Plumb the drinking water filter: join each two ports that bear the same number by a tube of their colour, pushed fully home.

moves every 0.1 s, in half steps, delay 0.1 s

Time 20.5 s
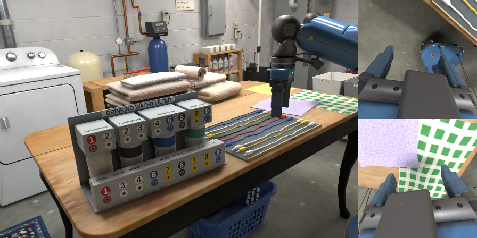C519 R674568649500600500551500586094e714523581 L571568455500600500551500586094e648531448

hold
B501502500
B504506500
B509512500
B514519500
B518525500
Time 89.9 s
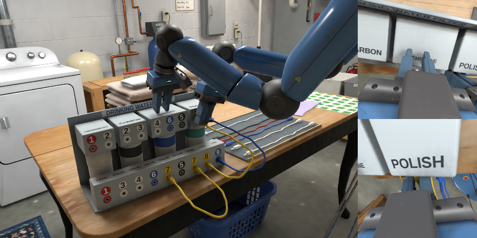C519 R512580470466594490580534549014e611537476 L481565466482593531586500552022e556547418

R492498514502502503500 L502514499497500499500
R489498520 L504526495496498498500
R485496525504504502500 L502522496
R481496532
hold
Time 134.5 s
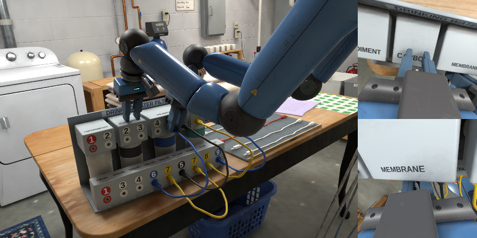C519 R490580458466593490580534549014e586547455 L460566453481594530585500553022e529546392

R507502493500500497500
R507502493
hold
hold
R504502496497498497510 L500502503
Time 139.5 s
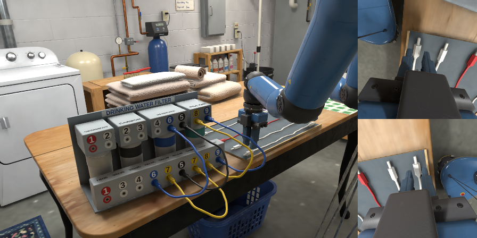C519 R640611547508599506559500420018e634560464 L557611486492599494440500580021e566547410

R499534499 L499534501
R500528500 L500526500501502501500
R500518500 L500516500
hold
hold
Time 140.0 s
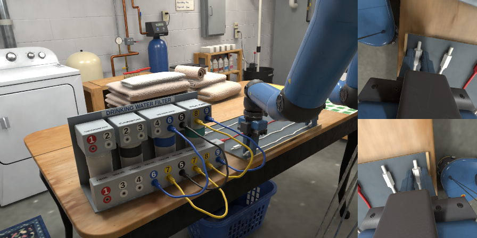C519 R640618547508599506560500420018e634560463 L557618486491599494441500581018e566547410

hold
R499502501500498500482 L500504500499500499482
hold
R500502500500500500500 L500504500500500500500
hold
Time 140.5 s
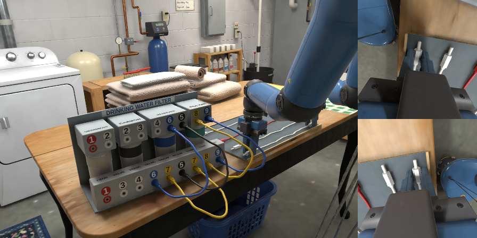C519 R640618547508599506561500420015e634560463 L557618486492600494441500581018e566547411

hold
hold
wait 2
R499488501 L499490499
R496470499500498500500 L497470497501502501500
R484450488503492500500 L491442492504508504500
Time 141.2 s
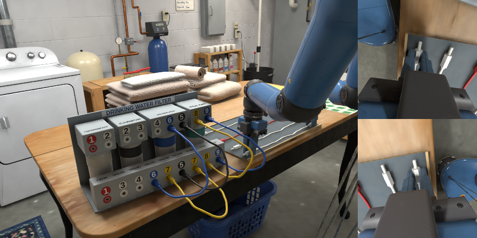C519 R640616547508599506561500420014e634560463 L557616486492600494442500581014e566548409

R469436475506486500500 L482424481506516508500
R448428459510478501500 L469406472513524512500
R430430446511472502500 L458394463519532517500
R416440435513466501500 L448390456524538524500
R407452430513462498500 L444394455526538528500
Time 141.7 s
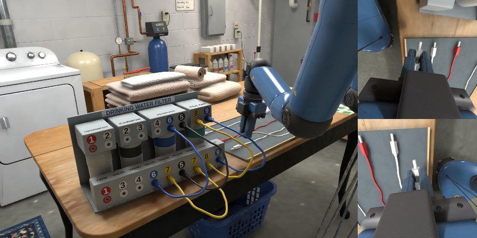C519 R626598537506599516575506434014e633561449 L549592479481598511462483591014e566555394

R401458428513462498500 L441404455523538526500
R399462426511462499500 L439416454518538524500
R398466425510462498500 L438438453512536519500
R398468425508464497500 L438462453508536515500
R396470424508464497500 L438482453502536513500
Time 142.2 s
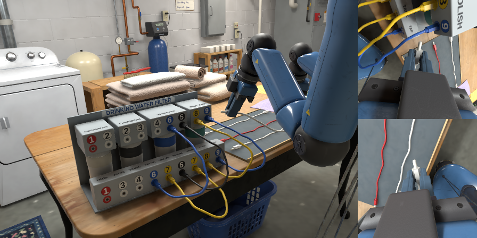C519 R599587517501596529593509465014e641560438 L533570466470588536501462593014e565560377

R395470422508466497500 L438494453498536509500
R395470422508466500500 L438498453496534507500
R394470424508468500500 L438500453496532507500
R394470424510470501500 L439500451498532509500
R395470422513470504500 L439500451499532507500
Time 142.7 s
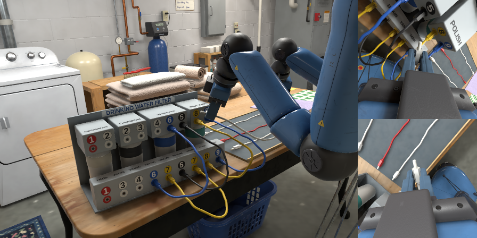C519 R571579496494593537600508496014e639561446 L516568453477587544534465587014e564561369

R392468423516472506500 L438500453499530507500
R391468424516474506500 L438500453500528508500
R390470426513474504500 L439500451500526508500
R388470427511474502500 L439500451499526507500
R387470429508476500500 L438508453497526506500
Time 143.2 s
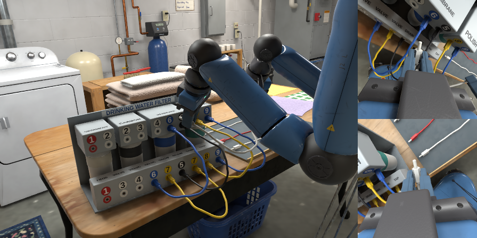C519 R542570475480586546597510523014e620560448 L499569440484585550559468574014e561560368

R387472434507478498500 L438518453496524502500
R388472446503480497500 L441538452491524498500
R387474458500480494500 L444558455485526492500
R383478478495482490500 L448576459478526486500
R379482494491484489500 L452588460472524483500
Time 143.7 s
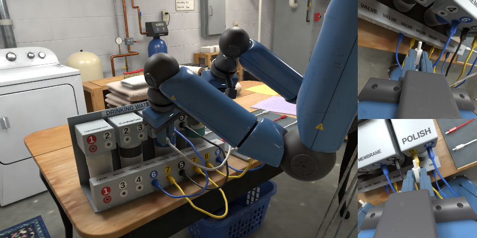C519 R511563460475585545591505542014e592551443 L483579427499589545575471560013e548558371

R380486511487486488500 L455590463474522485500
R386492519485488487500 L458584466478520486500
R405496520485490490500 L466570472485516490500
R430500515488494492500 L476552479490510494500
R459500509493496496500 L486530485
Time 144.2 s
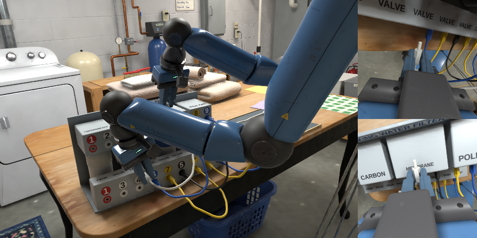C519 R482561463481593532586500551014e567532447 L471601418519595526581470551013e534553375

R481500507 L495512493500502500500
R495500503 L500504497500502500500
hold
R500500500
hold
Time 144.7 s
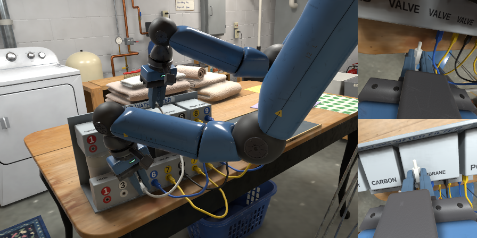C519 R478561464482594530585500552014e565530448 L470604416520595524582471550013e533553375

hold
hold
L503498500
L504498498
hold
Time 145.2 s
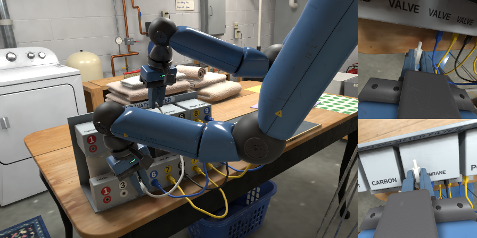C519 R478561464482594530585500552014e565530448 L470604416520595524582471550013e533553375

hold
hold
R500506500 L502514507
R501514499 L504530514
R501520499 L504540517
R500520500 L504538517
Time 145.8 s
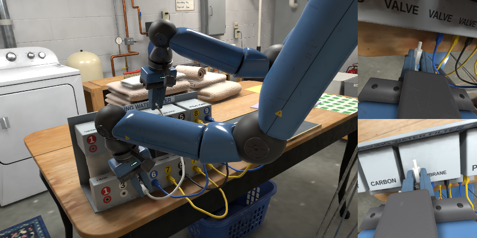C519 R478562464482594530586500552014e565530448 L471608418520595524582470550013e534553376

R500514500 L498522517
L492506517
L490498518
L490498518
L488498519
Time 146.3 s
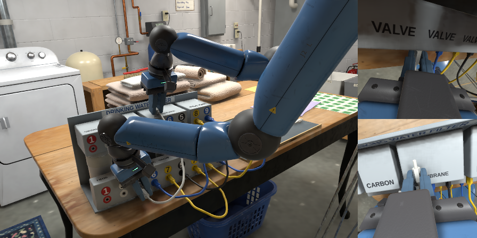C519 R478565464482594530585500552014e566531448 L470613423520595524582470550013e532551378

R500500500 L490498518501500501500
L491496513
hold
hold
hold
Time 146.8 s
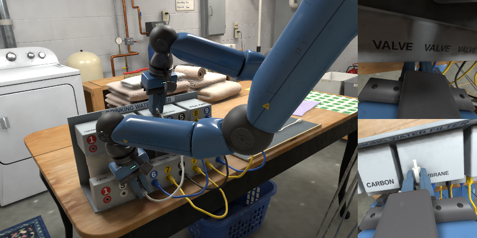C519 R478565464482593530585500552014e566531447 L468613425520595523582470550013e529550380

hold
hold
R500500503
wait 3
R501512499499500499500 L491496510503500503500
R504522496 L487494518504498504500
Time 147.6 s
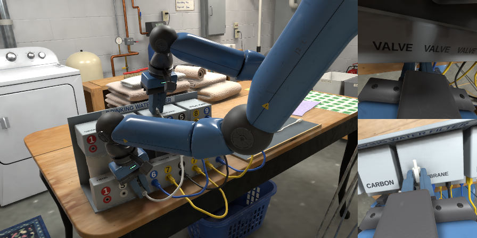C519 R478565464482593530585500552014e566531448 L468613425520595523582470550013e529550380

R504518498499500499500 L483494522
L480494525
L480494525506500505500
hold
hold
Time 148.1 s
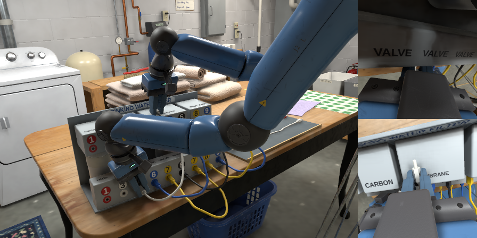C519 R478566464481593531585500552014e566531448 L467613427520595523582470550013e527549381

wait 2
L488494513504498504500
L496496504503498503500
L501498499501500501500
L507500493501500499500
L507500493
hold
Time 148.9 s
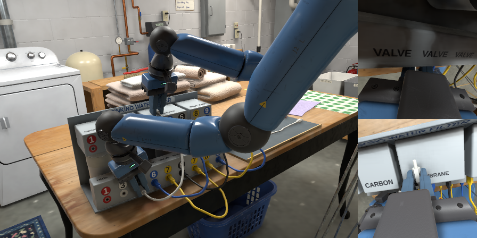C519 R478566464482594529585500552014e566531448 L467613427520595524582471550013e528549381

L507500493499502499500
hold
R503516503 L507502493497500497510
R503502503 L505502497497500497503
R501490501 L503502500497502497508
R501486501
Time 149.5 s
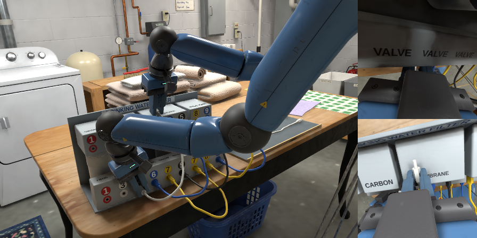C519 R478566464483594529585500552014e566531448 L467613427520595523582471550013e528549381

hold
L501500499500500500500
R501498499 L500496500
R506496487 L500486494
R516494474 L499470489501498501500
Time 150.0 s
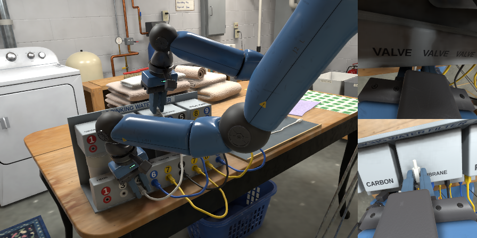C519 R479565464483594529585500552014e566531447 L467613426520595523582471550021e528549380

R527490457499500501500 L495442490508496509500
R537492450496500504500 L491412495514494518500
R541502454491500510500 L488388505520492526500
R542514465484500515500 L483374517525492533500
R538526478479500521500 L478372528522494536500
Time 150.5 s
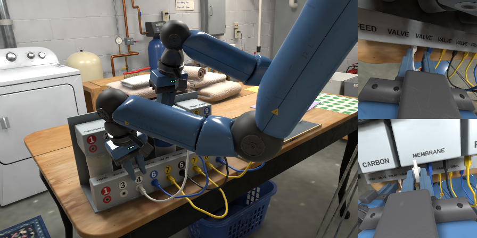C519 R486564453478594526585505552014e573538444 L465594425507594533583476551021e534553377

R535532488476498524500 L474378538516496536500
R528528493479498521500 L465402554502498528500
R521520495483498517500 L456430568488500519500
R512514495488500511500 L456462571482500508500
R505508497 L461490562483500498500
